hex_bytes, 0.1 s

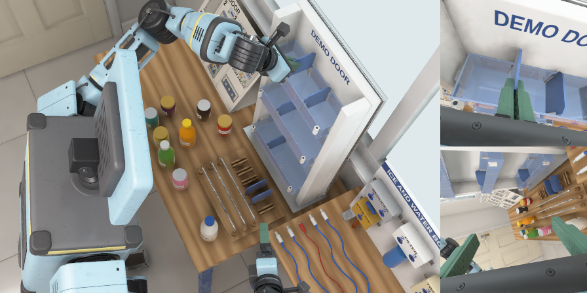R 163 1290 342, 3 46 89, 15 88 -46, 110. L 235 1114 781, 68 65 34, 45 0 -89, 3. Base. Camera 1712, 3 90 43, 100 -4 0

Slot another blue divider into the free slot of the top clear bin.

80080080080080080000079E7FF855800800800FFF800800800
